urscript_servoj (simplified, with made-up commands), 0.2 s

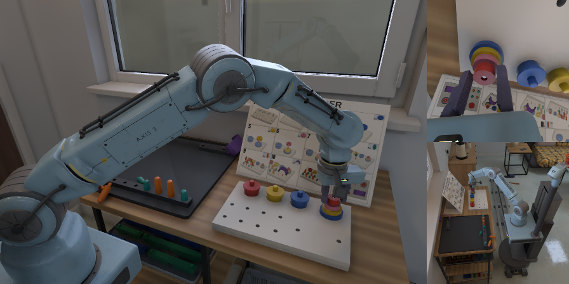R joints 53 56 8 69 -26 65 -88, 487 -483 77, 0 0 -100, -46 89 0, 39. Torso joints 493. Base. Camera -156 -474 532, 81 39 -44, 42 -91 -3
servoj([0.9195, 0.9717, 0.1418, 1.2128, -0.4475, 1.1269, -1.5442])
rq_move(118)
set_torso([0.493])
set_base([0.000, 0.000, 0.0000])

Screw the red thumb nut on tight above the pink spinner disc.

servoj([0.9237, 0.9792, 0.1456, 1.1956, -0.4532, 1.1378, -1.5702])
rq_move(255)
